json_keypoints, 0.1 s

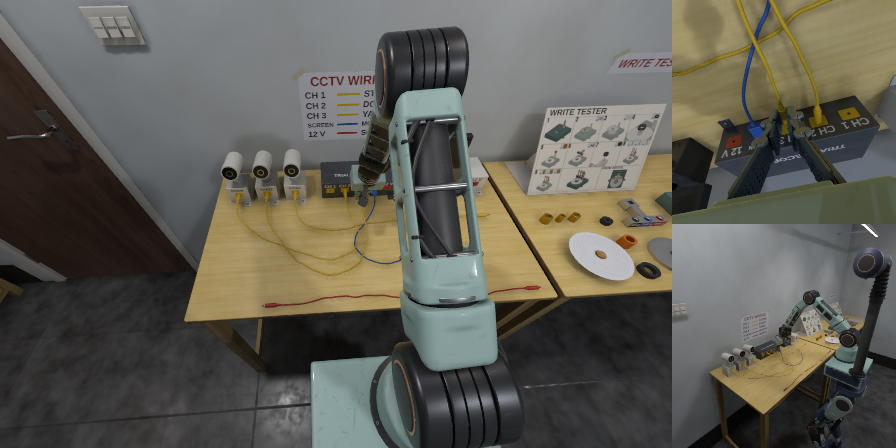R 653 -4 59, 43 1 -90, 0 100 1, 11. Base. Camera -5 129 739, 62 -4 -79, -7 -100 0
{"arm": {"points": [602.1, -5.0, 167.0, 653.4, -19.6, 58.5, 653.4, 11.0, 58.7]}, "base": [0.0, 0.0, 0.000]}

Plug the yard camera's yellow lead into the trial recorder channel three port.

{"arm": {"points": [608.7, -5.7, 166.9, 660.2, -15.2, 58.4, 660.2, 4.8, 58.5]}}
